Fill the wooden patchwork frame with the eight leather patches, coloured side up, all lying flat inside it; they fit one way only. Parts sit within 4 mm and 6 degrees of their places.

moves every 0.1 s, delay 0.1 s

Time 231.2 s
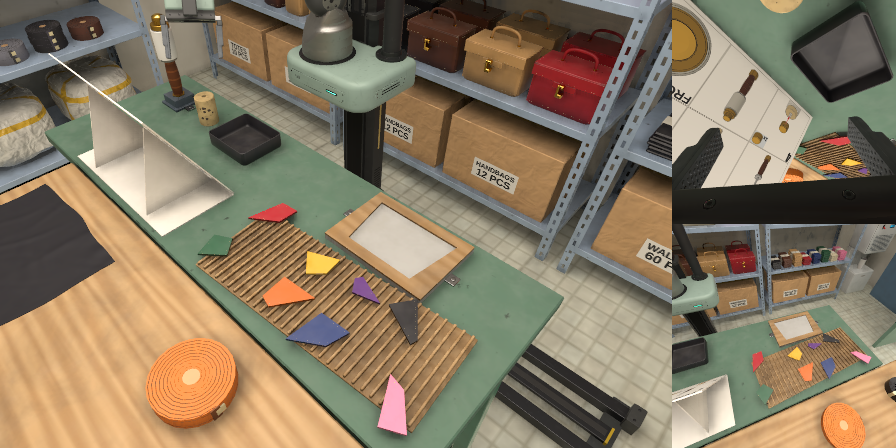C545 R412627523501585448597511521110e475516575

hold
B500503500
B500510500
B500519500
B500529500
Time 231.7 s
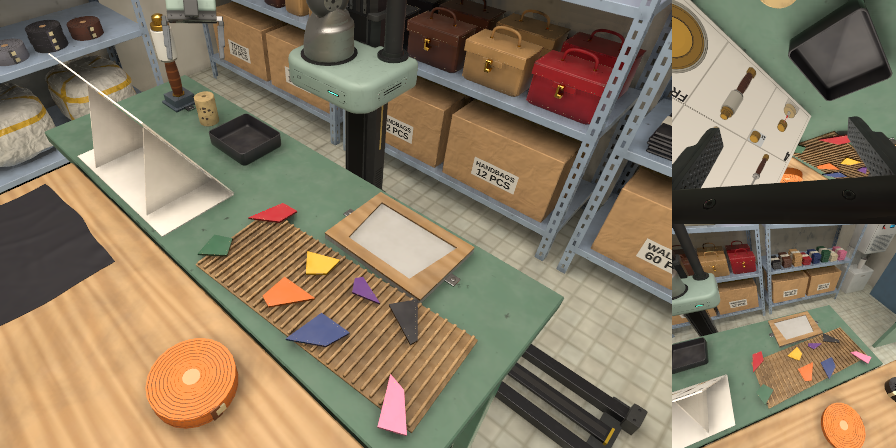C545 R414627521501585448597511521110e476516574

B500538500
B500546500
B500552500
B500558500
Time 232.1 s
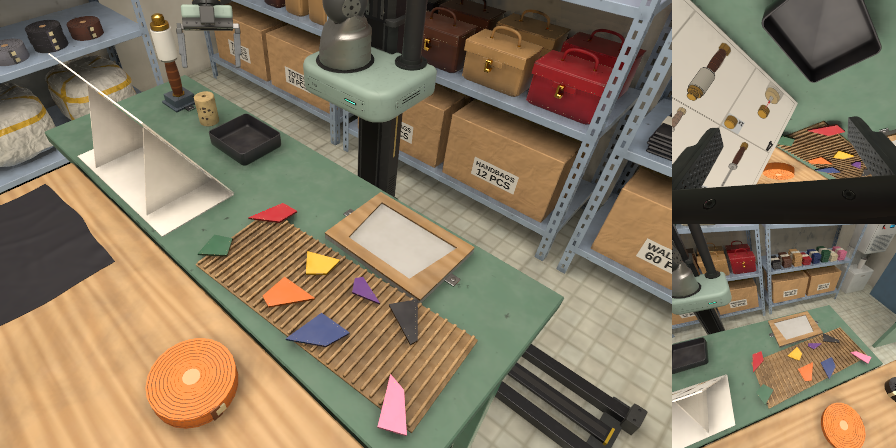C545 R427627509501585448597511521110e487516563

B500562500
B500565499
B501567499
B501567500
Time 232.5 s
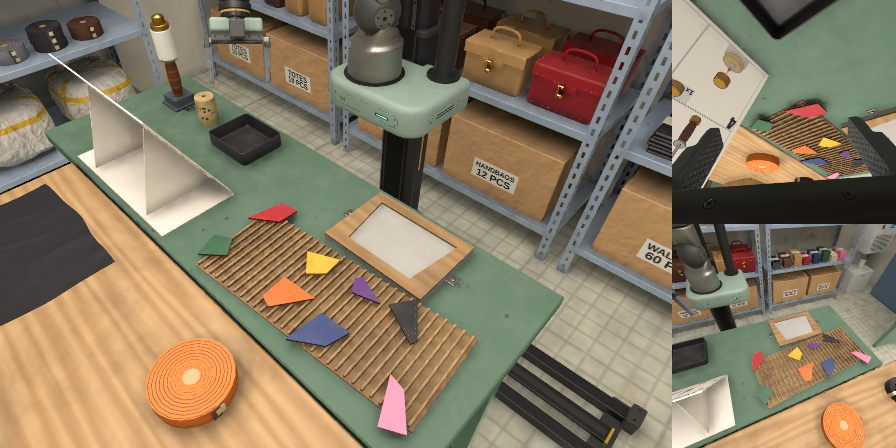C545 R446627489501585448597511520110e507516544

B499565500
B499562500
B501558500
B501553500
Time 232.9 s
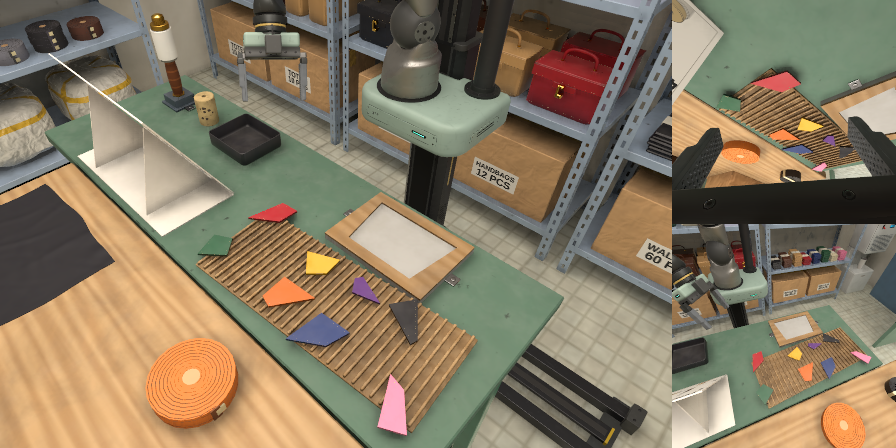C545 R469627466501585448597511520110e532516518

B500547500
B499540500
B500531500
B501521500
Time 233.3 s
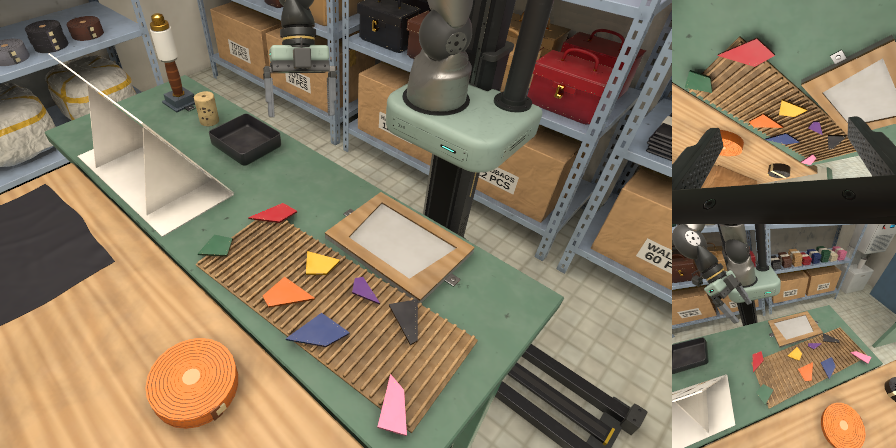C545 R482627454501585448597511520110e545516506

B500512500
hold
hold
hold
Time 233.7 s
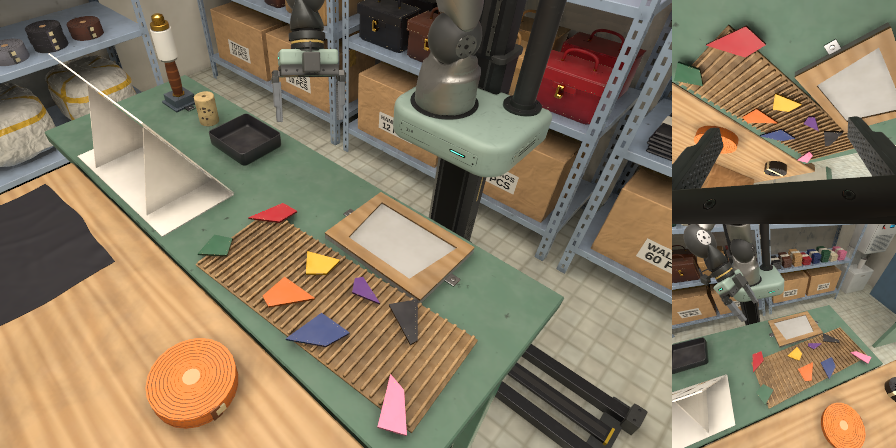C545 R484627451501585448597511520110e547516503

hold
hold
hold
R501500498500497500500
R503500494500491500500
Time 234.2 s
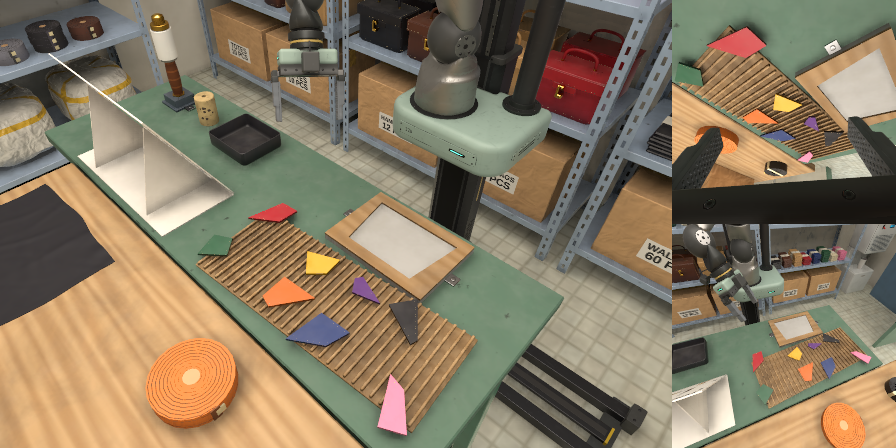C545 R484627451502585448597511522110e547517503

R506500487501480500500
R510500480501468500500
R513500474501459499500
R514500471501455499500
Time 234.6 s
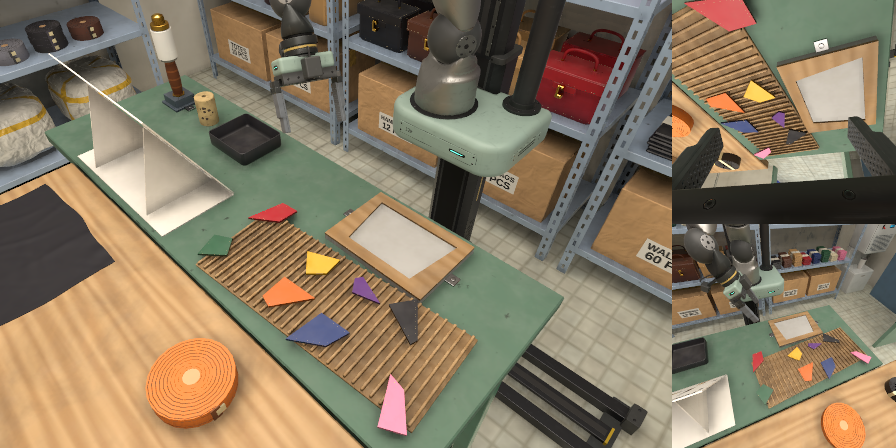C545 R488627445520586453582511556110e541518501

R515501470502454500500
R515501470502453500500
R515500470501453500500
R515500470501454501500
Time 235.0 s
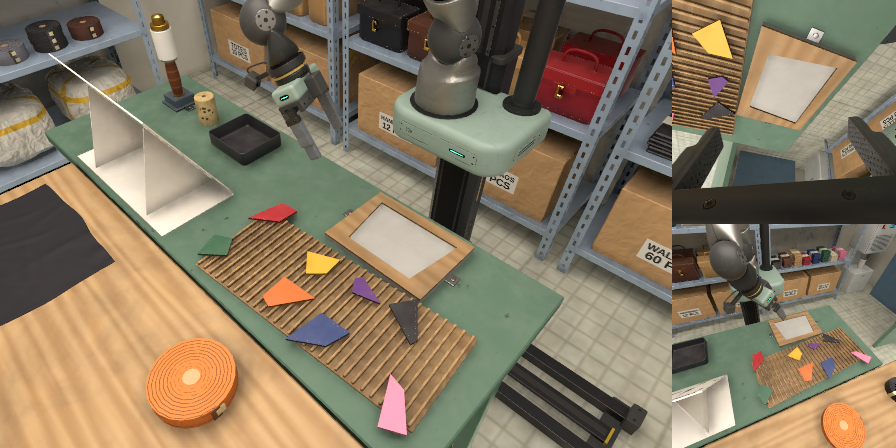C545 R494627431546587481525508597110e528524490

R516500470501454501500
R515500470501454501500
R514501470500454501500
R515500471500454501500
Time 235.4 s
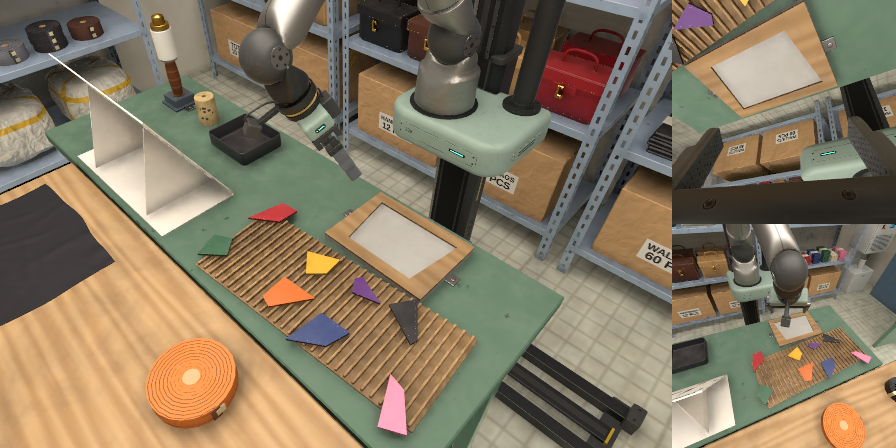C545 R502627416543588520447507584110e520534472

R516500471500454502500
R515500470500454502500
R515500470500453502500
R515501470499453501500
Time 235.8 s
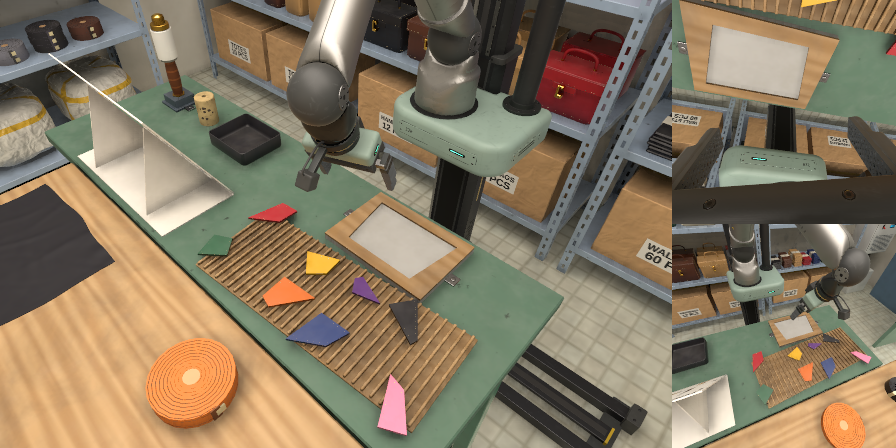C545 R508627405521588542407505536110e521539461

R515500471499454501500e512509480
R515500471499454502497e513506484
R515500471498454501500
R515500470498454501500
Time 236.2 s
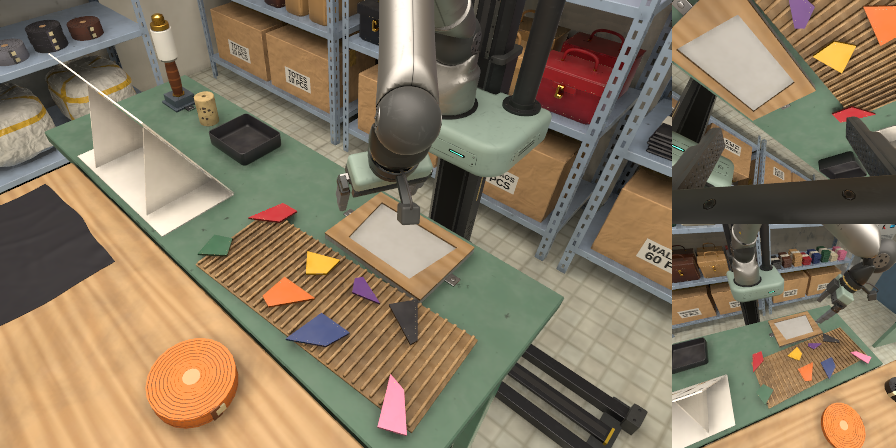C545 R515627390483589542410503457107e529543450

R515501471499453501500
R515501471499453500497
R515502471498453500500
R515504470498454499500
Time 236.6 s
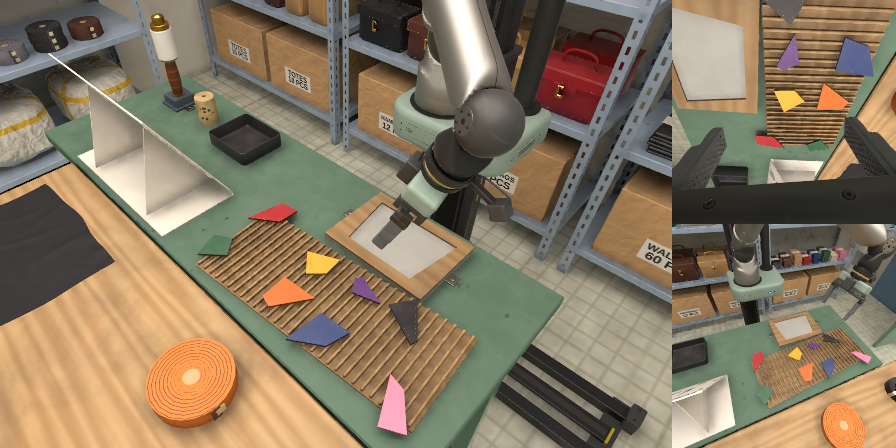C545 R521627378462590522453502412104e533543449

R514507473498458499500
R511509477498464499500e494499504
R507508486499476499500
R503506493499488500497
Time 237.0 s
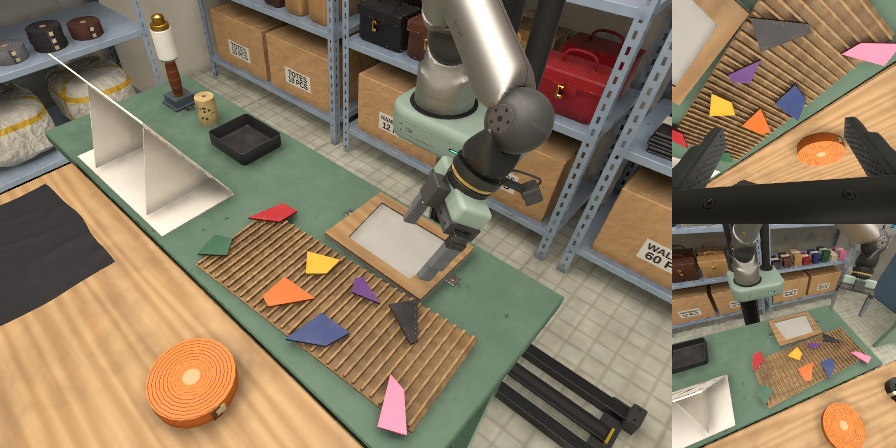C545 R527630367457590496511501401104e533541450

R501503497499496500500
R500501499500499500500
hold
hold
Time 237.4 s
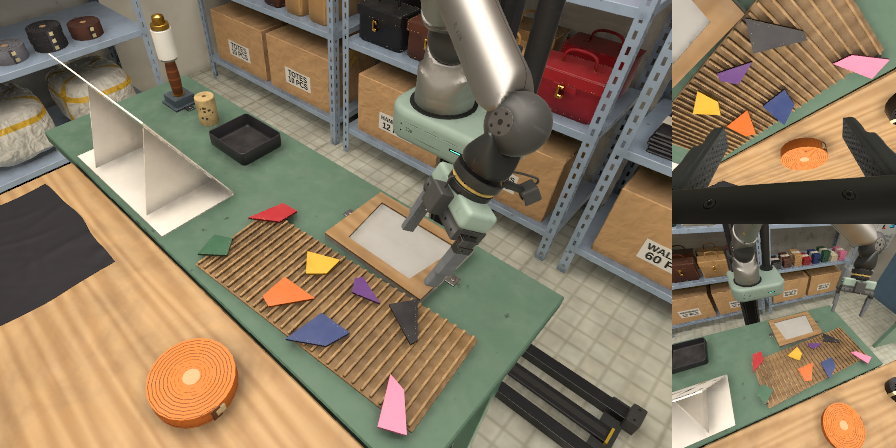C545 R527632366458590492518500402101e532541451

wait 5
R500502501
R500507501e499506501
R500513500e499514501
R500519500e499519500
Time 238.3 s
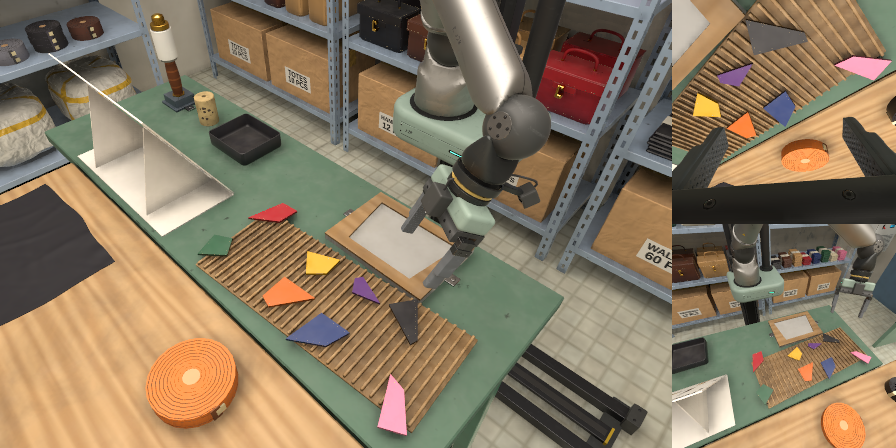C545 R527635366458590492518500402101e532544451

R500524500e499521499
R500524500e500521499
R500521499e500520500
R500519500e500519501
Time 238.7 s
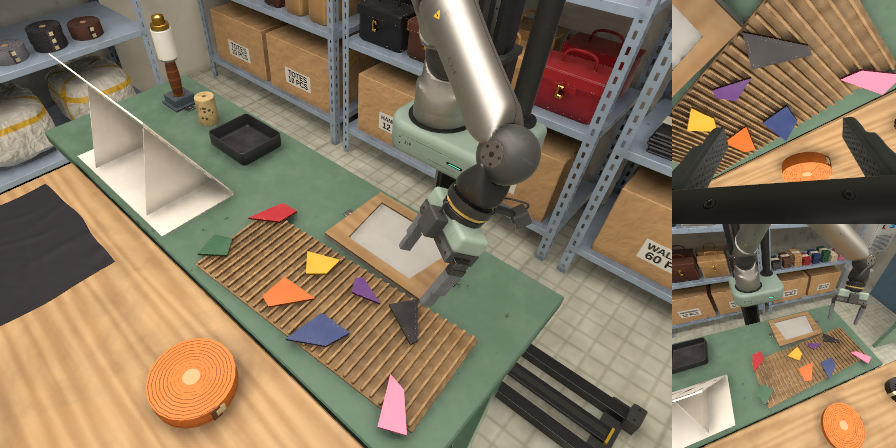C545 R527644366458590493518500402101e532552450

R500520500e500519501
R500519500e500519501
R500519500e500519501
R500520500e500520501
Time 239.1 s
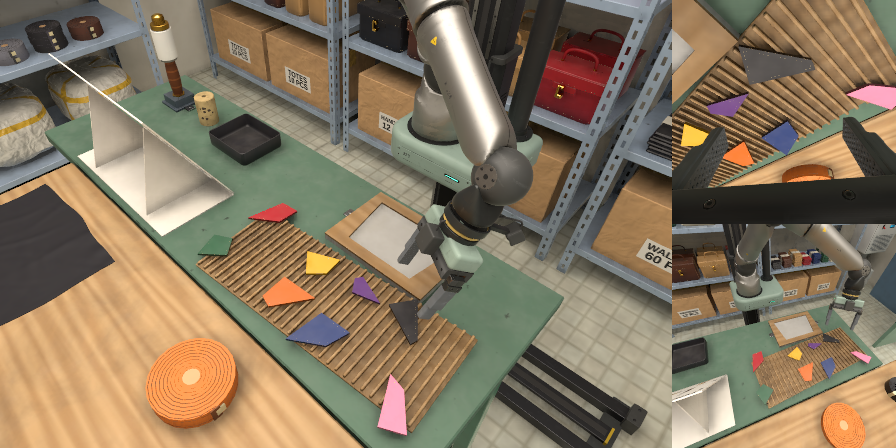C545 R527654366458590492518500402101e532562450

R500521500e500521500
R500521500e500520500
R500519500e500519501
R500514500e500518502
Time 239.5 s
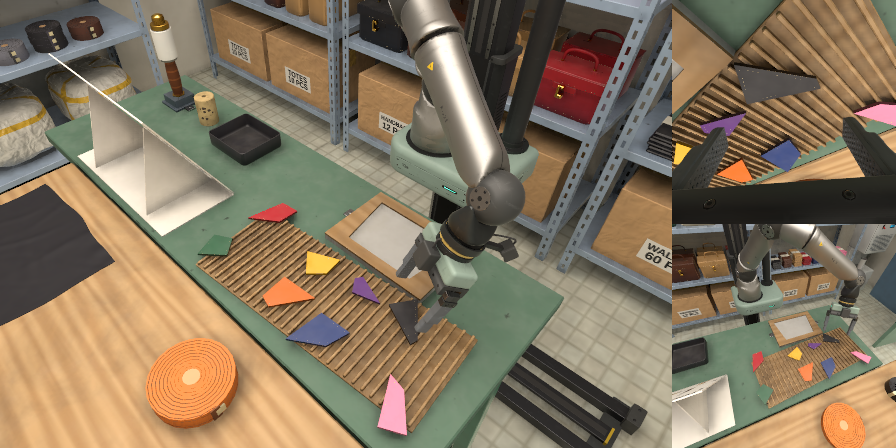C545 R527662366458590493518500402101e532569450

R500508500e500512503
R500502500
hold
hold
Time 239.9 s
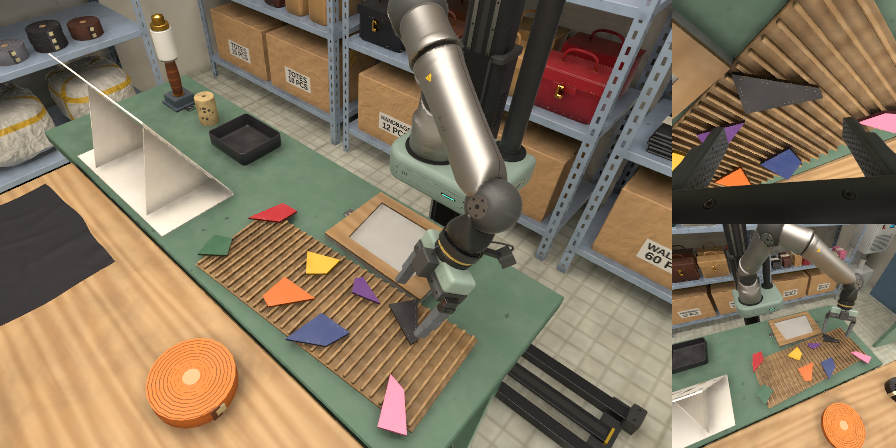C545 R527665366458590492518500402101e532575451

hold
hold
R497509499
R494517499500499500500
R493521499
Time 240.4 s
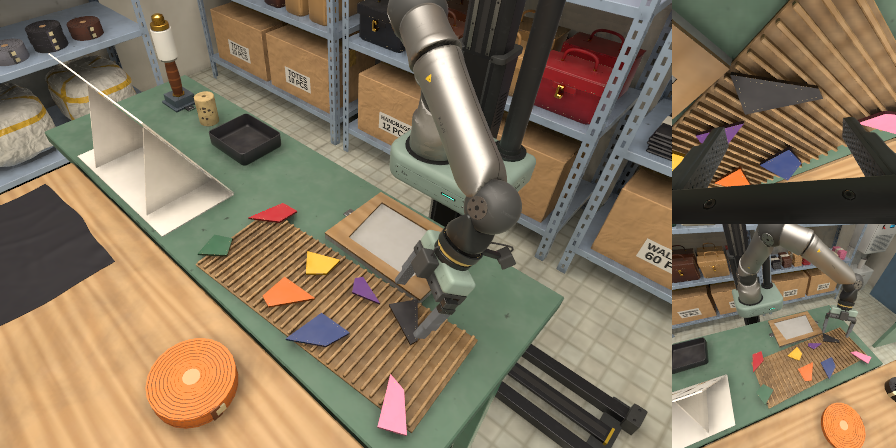C545 R526667366458590493518500402101e531576449

R493521499
R495517499
R498510500499500499500
R500505500
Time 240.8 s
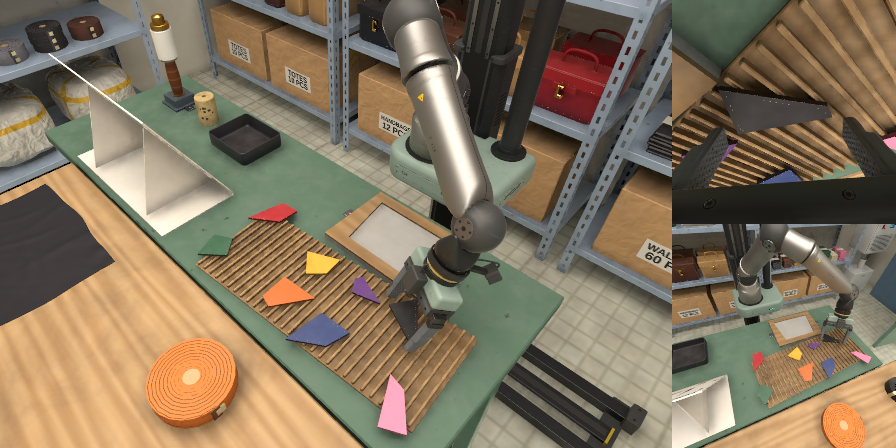C545 R524675366458590492519500402101e530579447

R500502500500500500500
hold
hold
R500500500500500500481
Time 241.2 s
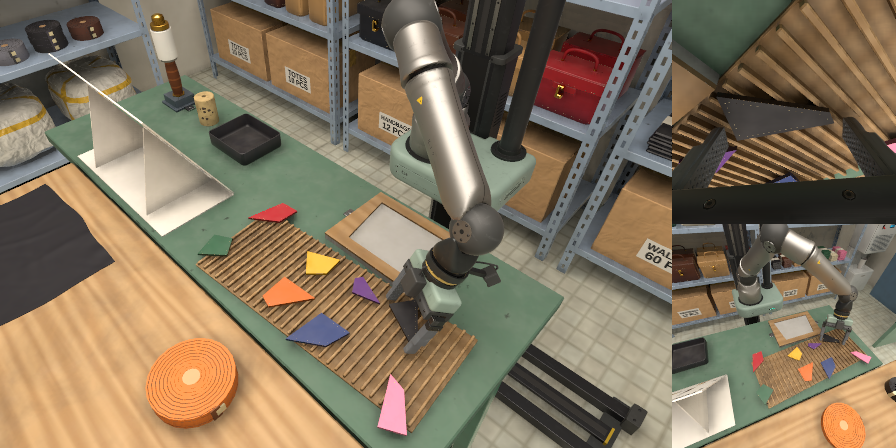C545 R524676366458590492518500402101e530579447

hold
hold
hold
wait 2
R500495500
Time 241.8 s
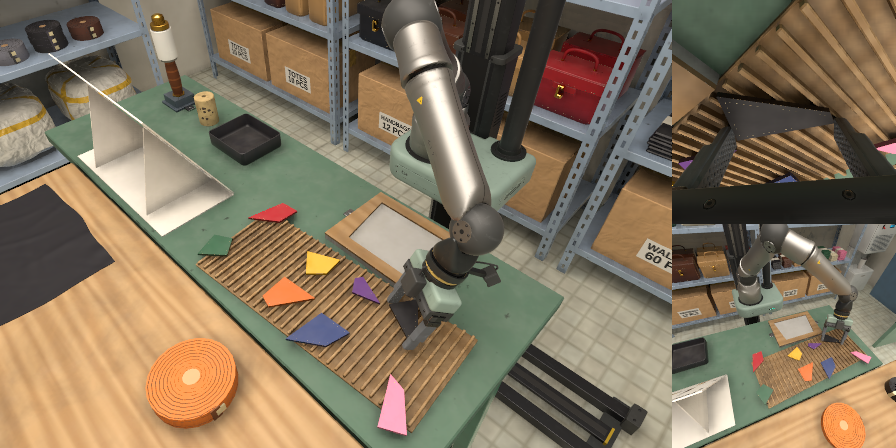C545 R524676366458590492518500402086e530579447

R500491501
R499487506500502500500
R498486514500506500500
R496489531500513500500
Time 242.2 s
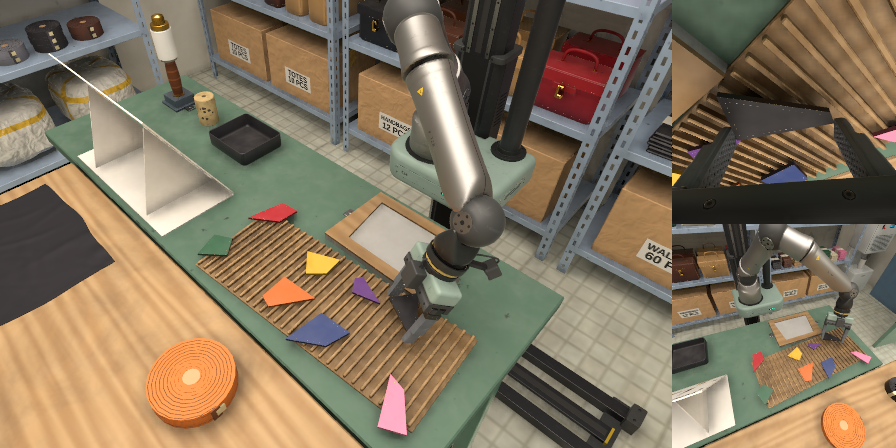C545 R523671369458590493514499401086e530575451

R494494546500519500500
R494497555501523500500
R494499559501524499500
R493500560501525499500
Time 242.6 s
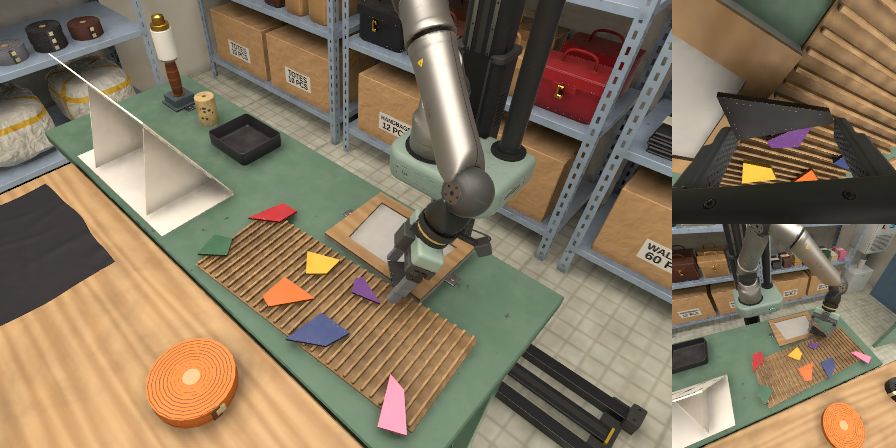C545 R521669388458590505487499401086e533568459

R493501561501526500500
R493502561501525500500
R493502561501525500500e506486529
R494504555500523500500
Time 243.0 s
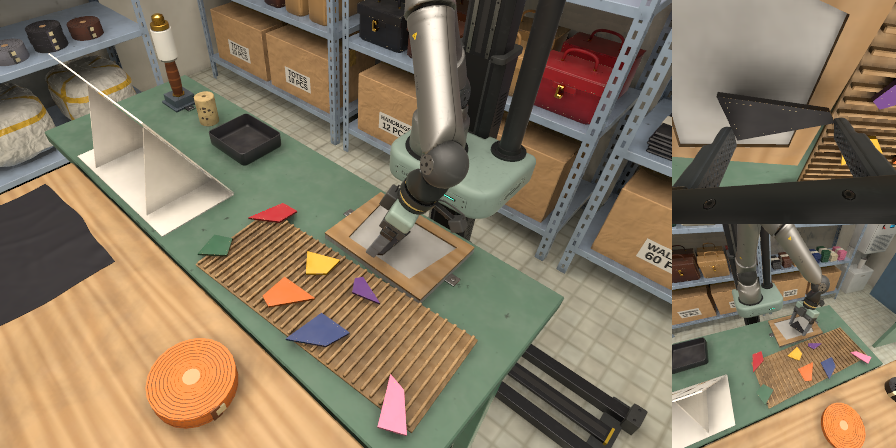C545 R518670415463591520451499413086e537560471

R495505547501520499500
R497504532501513499500
R498504516500506500500
R499502506500503500500
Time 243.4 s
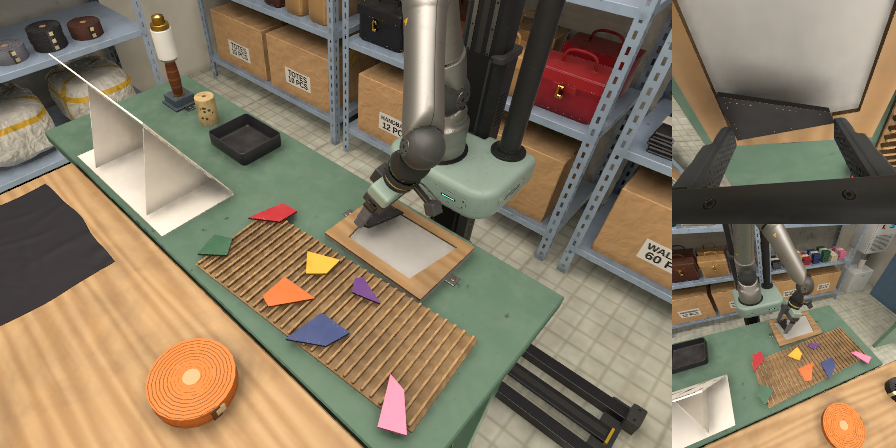C545 R516672433469591529430499428086e539556481

hold
hold
hold
R499503504
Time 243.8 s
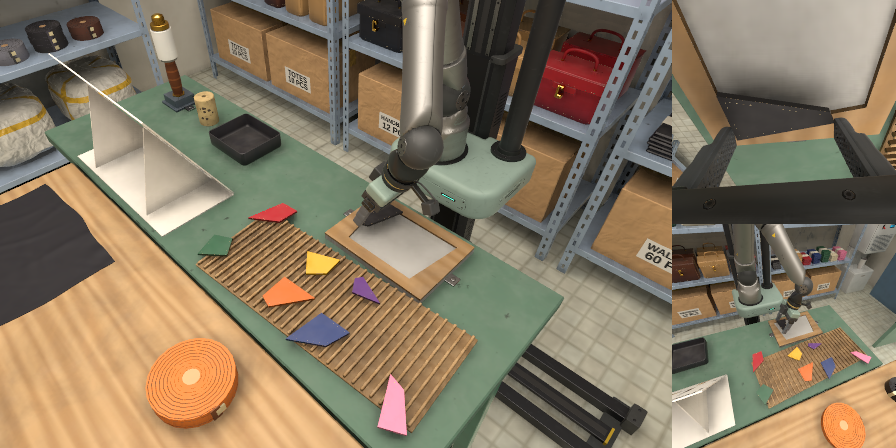C545 R516672434470591530429500429086e539556481

R499506508
R499507508500500499500
R500506504
R500505502
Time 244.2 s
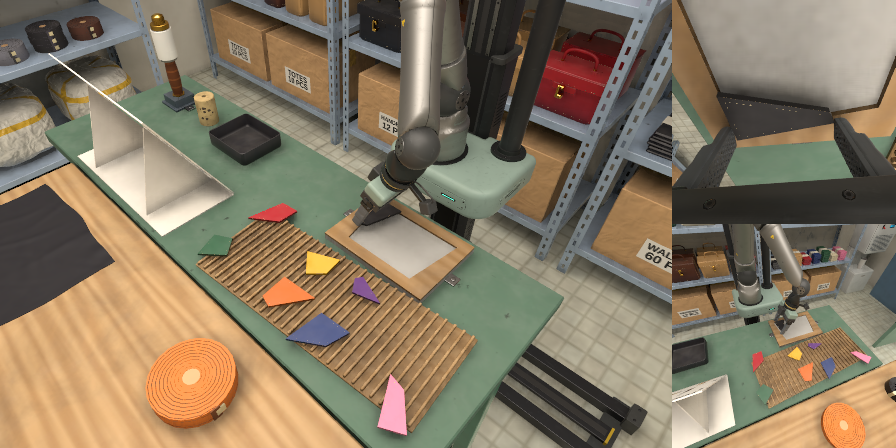C545 R515674436471591530429500429086e539556481

R500504501
hold
R500501501
hold
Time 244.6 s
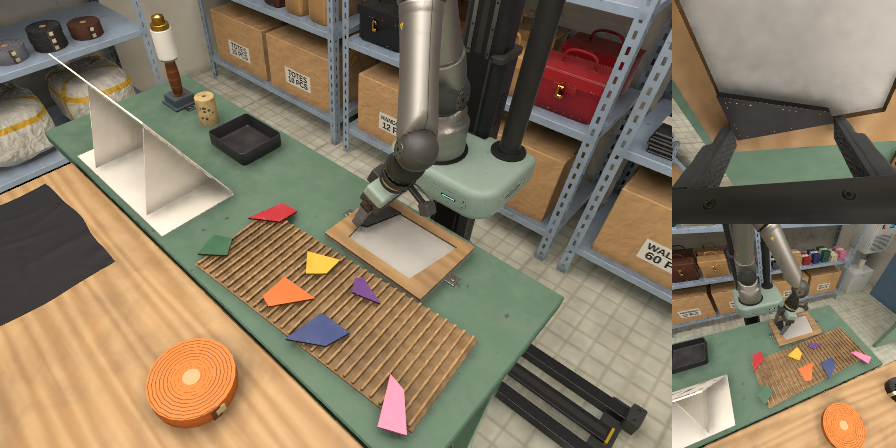C545 R515676437471591530429501429086e538556481

hold
R499501501
hold
hold
R500500500
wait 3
R500500500500500500510
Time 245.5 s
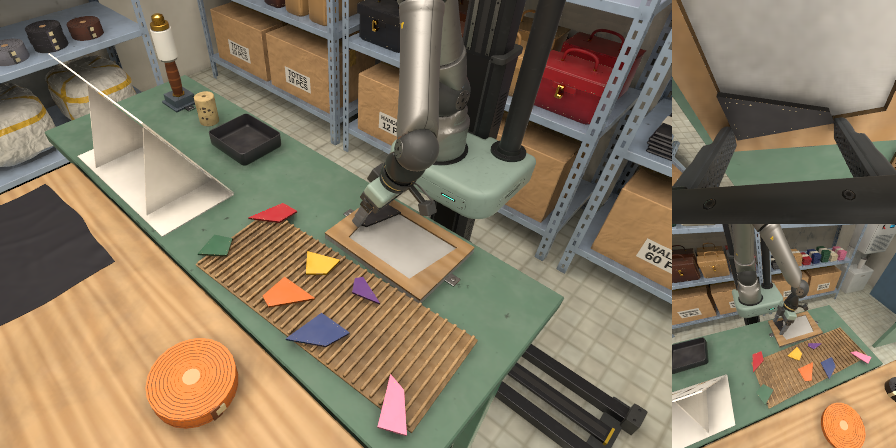C545 R515676437471591530430500429086e538556481

R500500500500500500506
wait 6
R500500499
hold
hold
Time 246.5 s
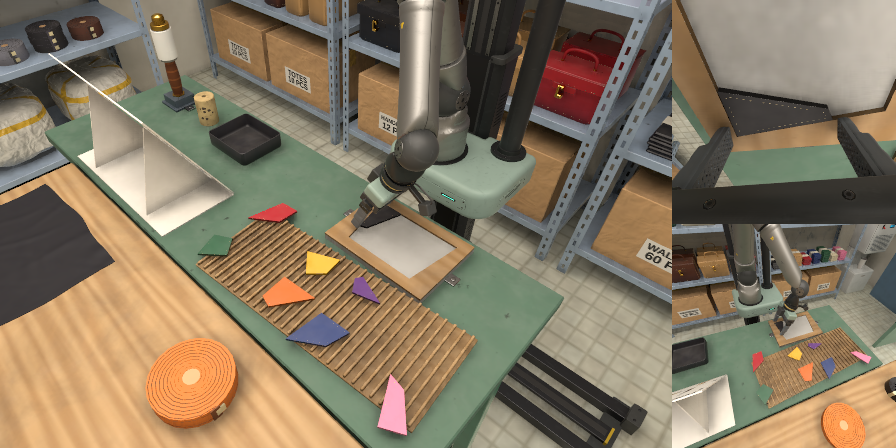C545 R515676437471591530430500429092e538556481

R500494501
R499487500
R495481495500497500500
R489479487500493500496
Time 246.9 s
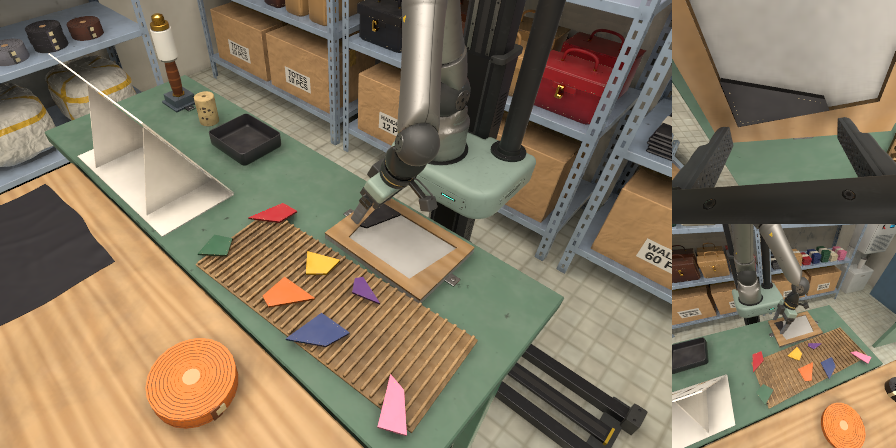C545 R514670436470591529431500428092e541555484

R477483472500484501500
R466491457501476501492
R459497448501472501500
R456499444500470501488
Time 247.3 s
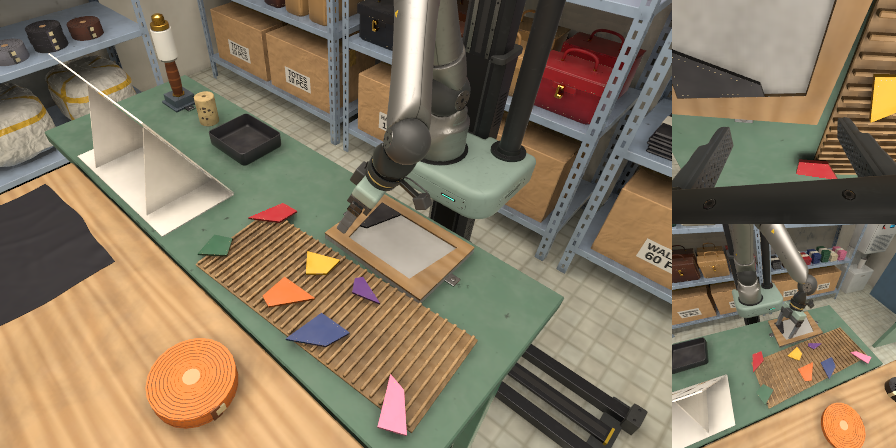C545 R501665419462590519458501409092e534558479

R455500443499469501500
R455501444499468501497
R459501448499471501500
R464501455499475501500e471521489
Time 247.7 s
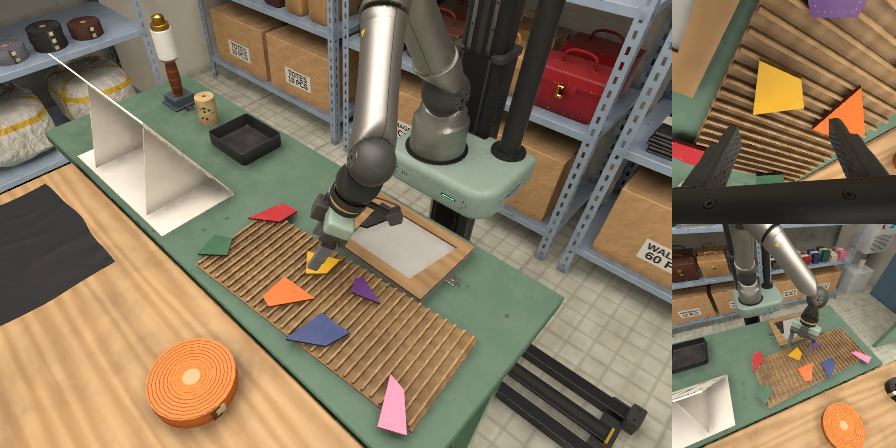C545 R484665397457590502498501400077e525564473

R477500470499483501500
R488500485499491501500
R496500493
hold
